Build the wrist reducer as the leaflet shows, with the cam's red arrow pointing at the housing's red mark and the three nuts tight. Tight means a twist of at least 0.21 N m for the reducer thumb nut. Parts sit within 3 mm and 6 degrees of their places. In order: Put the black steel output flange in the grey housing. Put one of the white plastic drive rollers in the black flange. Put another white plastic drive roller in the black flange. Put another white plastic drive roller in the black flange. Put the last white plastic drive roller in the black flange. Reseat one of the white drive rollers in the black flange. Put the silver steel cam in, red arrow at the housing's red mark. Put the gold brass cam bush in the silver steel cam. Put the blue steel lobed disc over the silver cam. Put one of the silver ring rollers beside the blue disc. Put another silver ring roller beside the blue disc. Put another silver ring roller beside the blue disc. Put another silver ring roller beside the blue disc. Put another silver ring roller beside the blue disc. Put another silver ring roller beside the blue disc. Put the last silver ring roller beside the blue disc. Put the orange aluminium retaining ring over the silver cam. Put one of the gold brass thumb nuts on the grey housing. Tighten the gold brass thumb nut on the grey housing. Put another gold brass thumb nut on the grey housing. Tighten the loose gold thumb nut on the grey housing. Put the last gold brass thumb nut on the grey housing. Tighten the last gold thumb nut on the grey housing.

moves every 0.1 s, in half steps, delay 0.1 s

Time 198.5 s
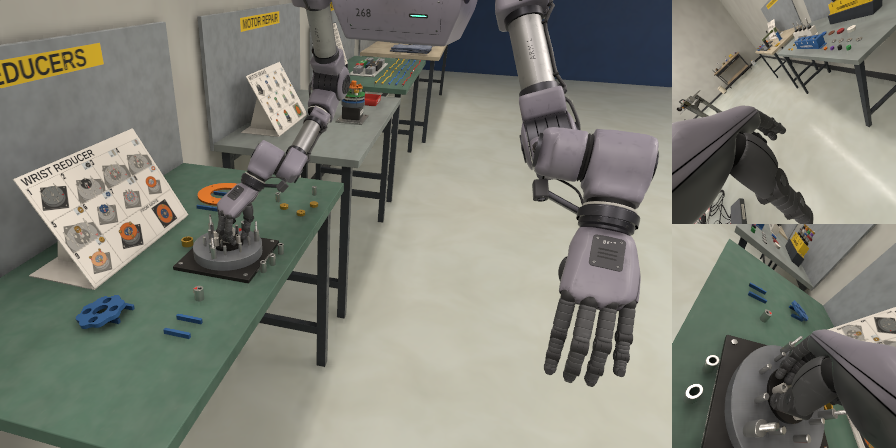C527 R440654531494600505429499429020t514529625i522564625m505564625r489540565l473538559e498568606 L574596369500600500541500591096t515512623i526395624m505394625r484394622l460398603e601566468

R502444500r500500501
R502430500
R500436500
R498454500
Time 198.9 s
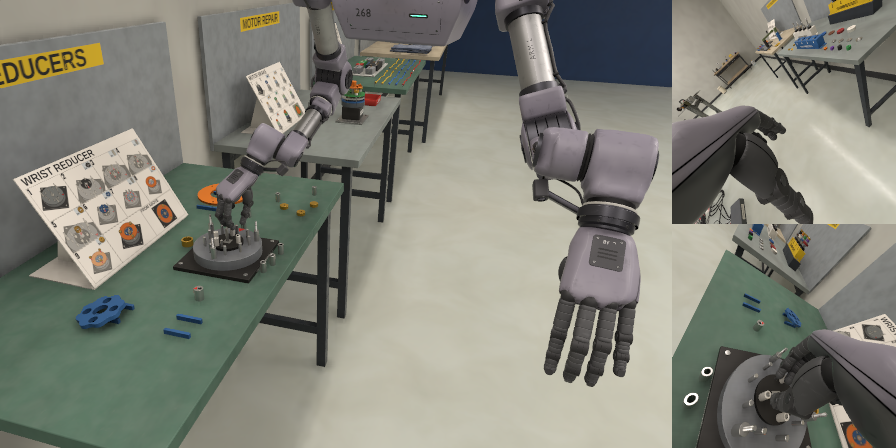C527 R440641531494600505429499429020t514529625i522564625m505565625r489540566l473538559e500565611 L574596369500600500541500591096t515512623i526395624m505394625r484394622l460398603e601566468

R500472500
hold
hold
hold
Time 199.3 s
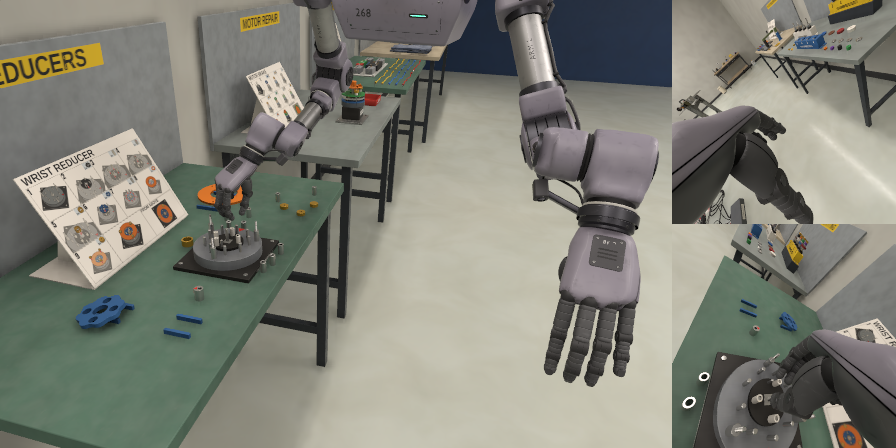C527 R440637531494600505430499429020t514529625i522564625m505565625r489540566l473538559e500564612 L574596369500600500541500591096t515512623i526395624m505394625r484394622l460398603e601566468

hold
Ri500501500
Rt501496501i501506502m500496497
Rt500483502i502519503m500485485
Rt500469500i503530501m500479468
Rt500465497i503532497m500486460
Rt500474496i502522496m500494466
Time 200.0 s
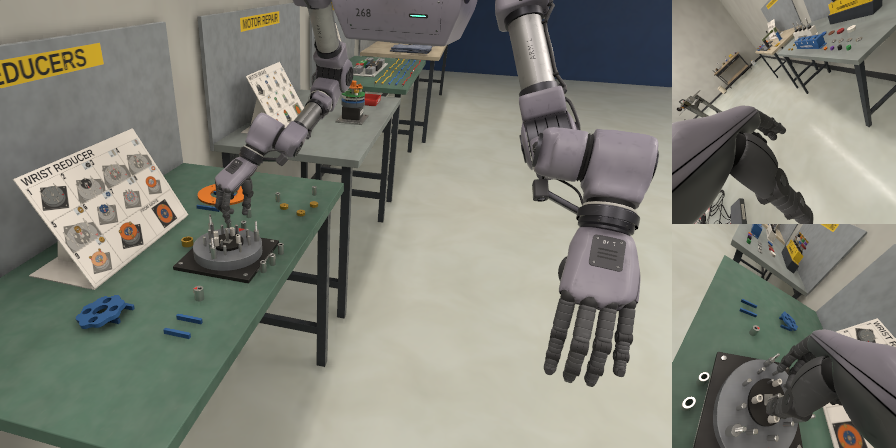C527 R440637531494600505430499429037t515514627i524582628m505549609r489540566l473538559e500564612 L574596369500600500541500591096t515512623i526395624m505394625r484394622l460398603e601566468

Rm500500482
Rm500500492
hold
Rt501502501i500499501
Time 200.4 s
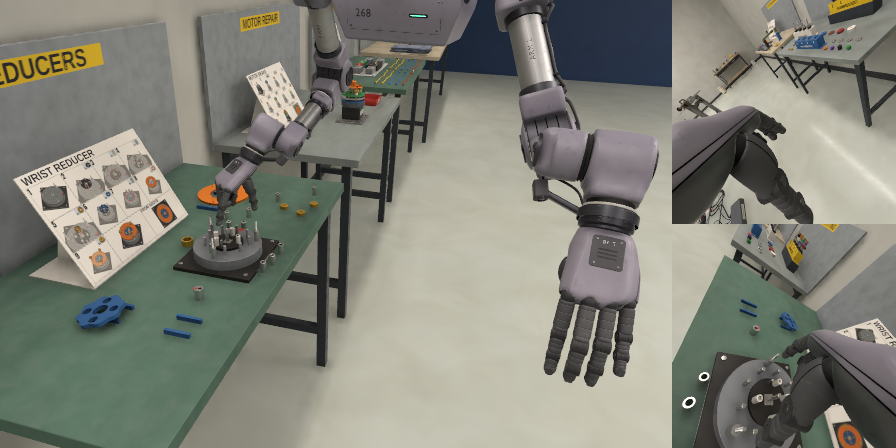C527 R440637531494600505430499429071t514489623i526604624m505544576r489540566l473538559e500564612 L574596369500600500541500591096t515512623i526395624m505394625r484394622l460398603e601566468

R495496488t500509501i499492501
R487490470498500500500t501512501i499488501
R477498445499502498500t500513500i499487500
R469516424499502498500t500511500i499489500
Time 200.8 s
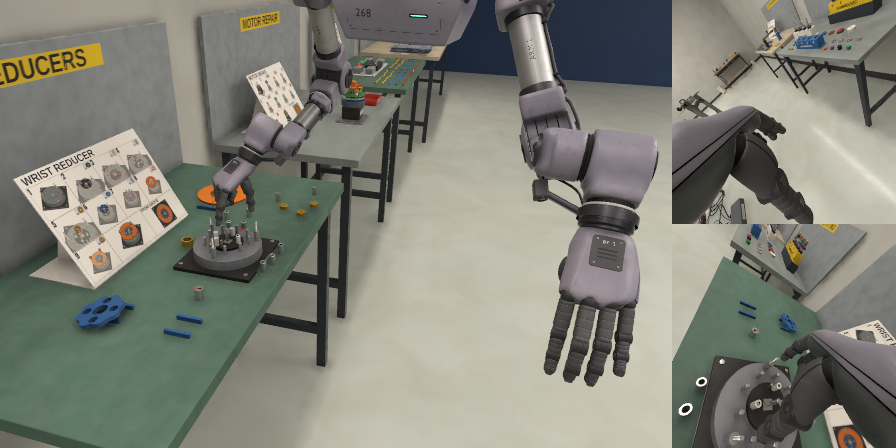C527 R439636528494600504429499429059t515496624i525596626m505544574r489540566l473538559e499566610 L574596369500600500541500591096t515512623i526395624m505394625r484394622l460398603e601566468

R464528406497502497500t500511500i499490500
R464534406497502495500t500511500i499489500
R463540410t500512500i499489500
R465542415497502497500t500511500i499489500
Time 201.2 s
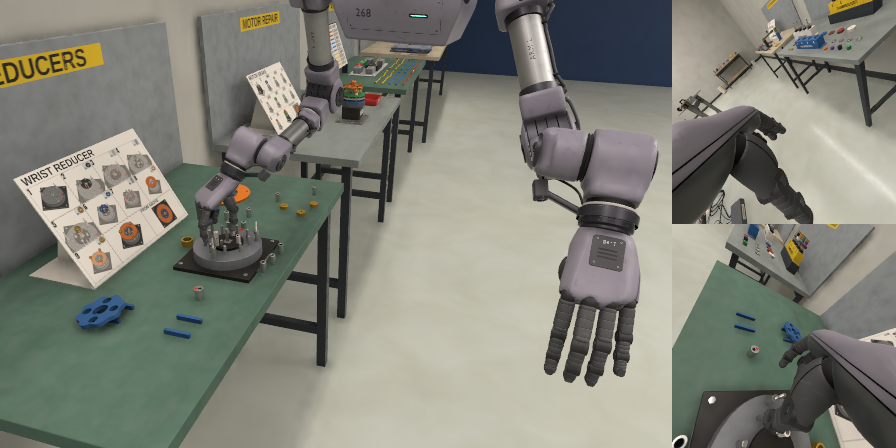C527 R431642509497600503428500430038t515510624i524583626m505544574r489540566l473538559e493576592 L574596369500600500541500591096t515512623i526395624m505394625r484394622l460398603e601566468

R467544418t500509500i499490500
R469544426t500507500i500495500
R478542447498500500500t500497500
R490534473t500502500i499494499m500500499r500500499l500500499
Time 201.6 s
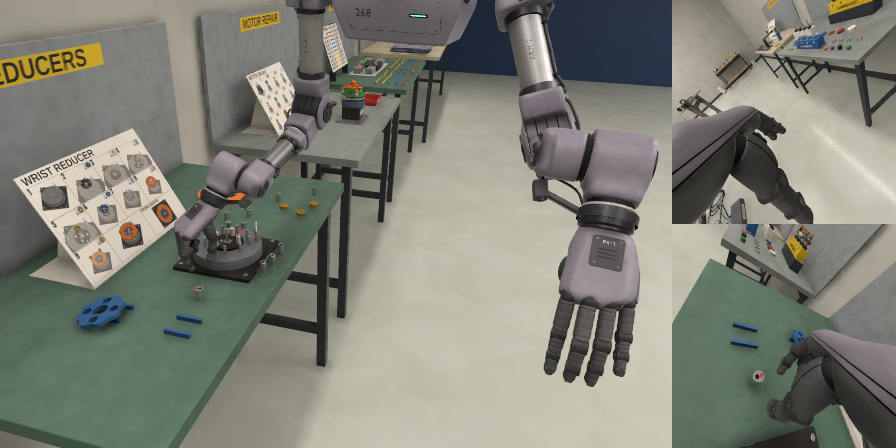C527 R423653490499600501428500431020t515522624i523570626m505544574r489540566l473538559e484581570 L574596369500600500541500591096t515512623i526395624m505394625r484394622l460398603e601566468

R496522491t499500500i500498500m500499500r500500499l500500501
Rt500501500r500499500
Rt500505499i500497499m500500499r500500499l500499500
Rt500502500i500501500m500501500r500500501l500499500
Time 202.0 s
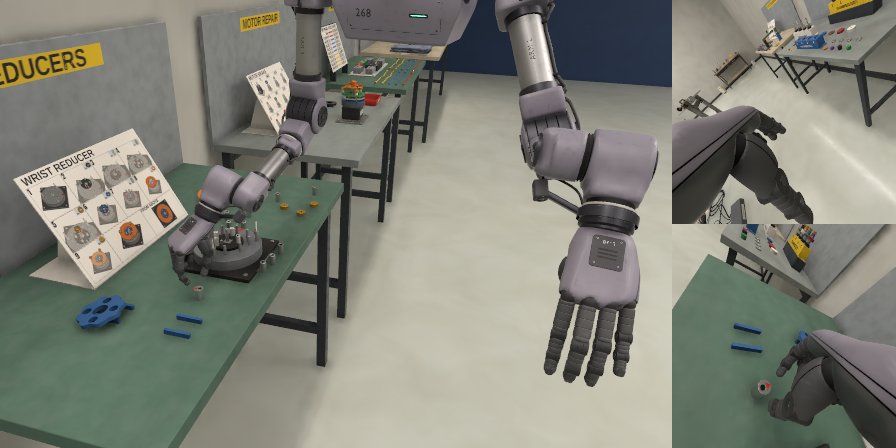C527 R423657488499600501428500431018t515522624i522567625m505543574r489540566l473538560e483582568 L574596369500600500541500591096t515512623i526395624m505394625r484394622l460398603e601566468

Ri500499500l500500499
Rt500498501i500503501m500500502r500500501
Rt500490501i501510502m500501513l500501500
Rt500478502i502526502m500513535
Rt500473500i503530500m500544547
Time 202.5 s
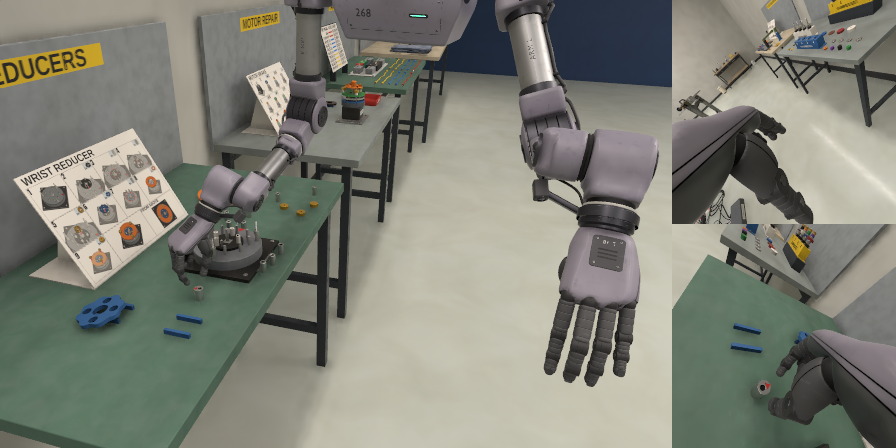C527 R423657488499600501428500431025t515519625i523573627m505543582r489540566l473538559e483582568 L574596369500600500541500591096t515512623i526395624m505394625r484394622l460398603e601566468

Rt500474498i503527497m500553536
Rt500484497m500544516
Rm500524502
Rm500513499
